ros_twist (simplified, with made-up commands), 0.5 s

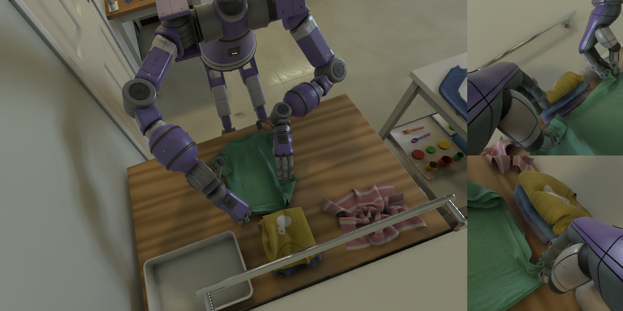R 676 -158 30, 4 3 -100, 79 61 5, 0, tips 16 49 121, 22 59 126, 3 54 124, -13 50 122. L 588 11 51, 68 -18 -71, -69 18 -70, 34, tips 15 -22 125, 21 -71 125, 4 -72 125, -12 -72 122. Base. Camera 943 -155 872, -50 3 -86, 25 96 -11

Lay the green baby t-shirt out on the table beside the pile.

right_twist: {linear: {x: 0.000, y: 0.000, z: 0.000}, angular: {x: 0.00, y: 0.00, z: 0.00}}
right_gripper: {position: 0.000}
right_thumb: {thumb_x: 0.000, thumb_y: 0.000, thumb_z: 0.000}
right_index: {index_x: 0.000, index_y: 0.000, index_z: 0.000}
right_middle: {middle_x: 0.000, middle_y: 0.000, middle_z: 0.000}
right_ring: {ring_x: 0.000, ring_y: 0.000, ring_z: 0.000}
left_twist: {linear: {x: 0.005, y: 0.004, z: 0.002}, angular: {x: 0.01, y: 0.06, z: -0.10}}
left_gripper: {position: 0.034}
left_thumb: {thumb_x: 0.000, thumb_y: 0.000, thumb_z: 0.000}
left_index: {index_x: 0.000, index_y: 0.000, index_z: 0.000}
left_middle: {middle_x: 0.000, middle_y: 0.002, middle_z: 0.000}
left_ring: {ring_x: 0.000, ring_y: 0.000, ring_z: 0.000}
cmd_vel: {linear: {x: 0.000, y: 0.000}, angular: {z: 0.000}}
